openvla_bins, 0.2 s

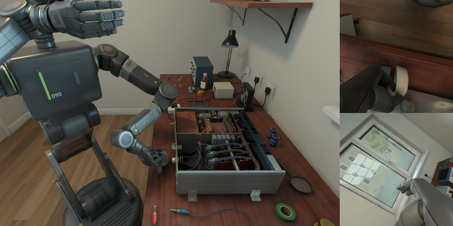R -139 -252 436, 88 -33 34, 47 49 -74, 96, tips 15 -12 123, 21 106 124, 4 106 125, -13 107 122, -28 104 102. L -44 180 851, 73 -11 68, -6 -99 -9, 0, tips 15 -41 124, 16 -53 125, 6 -45 63, -10 -43 56, -22 -42 51. Camera 684, -1 -84 -54

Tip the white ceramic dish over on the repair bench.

128 128 128 128 128 128 255 128 128 128 128 128 128 128 128 128 128 128 128 128 128 128 128 131 124 143 129 127 0 128 127 127 128 128 127 128 128 128 128 128 128 128 128 128
